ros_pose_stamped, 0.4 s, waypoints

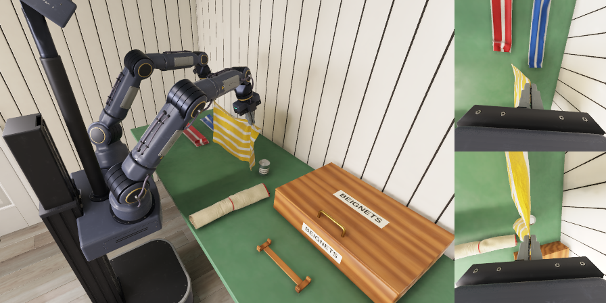R 624 -118 309, 31 0 -95, 95 0 31, 3. L 623 223 309, 31 0 -95, 95 1 31, 2. Base. Camera 14 -899 794, 44 71 -55, 85 -53 -1
right_pose: {position: {x: 0.6243, y: -0.1185, z: 0.3093}, orientation: {x: 0.697, y: 0.699, z: 0.112, w: 0.110}}
right_gripper: {position: 0.0026}
left_pose: {position: {x: 0.6228, y: 0.2235, z: 0.3088}, orientation: {x: 0.696, y: 0.701, z: 0.111, w: 0.111}}
left_gripper: {position: 0.0018}
base: {forward: 0.0000, left: 0.0000, turn_left: 0.000}

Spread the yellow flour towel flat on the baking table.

right_pose: {position: {x: 0.6257, y: -0.1234, z: 0.3062}, orientation: {x: 0.697, y: 0.699, z: 0.115, w: 0.111}}
right_gripper: {position: 0.0033}
left_pose: {position: {x: 0.6243, y: 0.2179, z: 0.3052}, orientation: {x: 0.696, y: 0.700, z: 0.114, w: 0.112}}
left_gripper: {position: 0.0023}
